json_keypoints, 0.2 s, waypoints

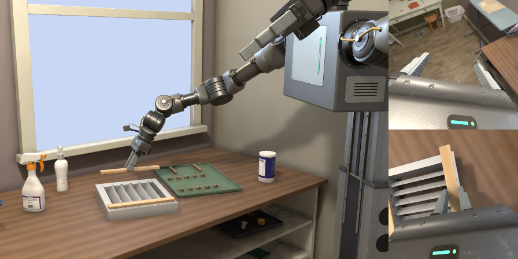R 644 -489 102, 50 9 -86, 16 -99 -1, 25. L 474 496 609, 79 7 -61, -9 -97 -23, 110. Base. Camera 742 1265 630, -20 -96 -21, -98 20 1
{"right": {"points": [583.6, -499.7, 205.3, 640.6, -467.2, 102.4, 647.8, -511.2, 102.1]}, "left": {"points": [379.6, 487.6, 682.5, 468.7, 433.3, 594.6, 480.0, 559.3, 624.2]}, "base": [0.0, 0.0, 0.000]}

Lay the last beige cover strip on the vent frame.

{"right": {"points": [596.6, -488.0, 187.5, 655.0, -467.6, 84.2, 658.5, -487.3, 84.3]}, "left": {"points": [378.5, 488.2, 681.6, 467.6, 433.8, 593.8, 479.0, 559.8, 623.4]}}
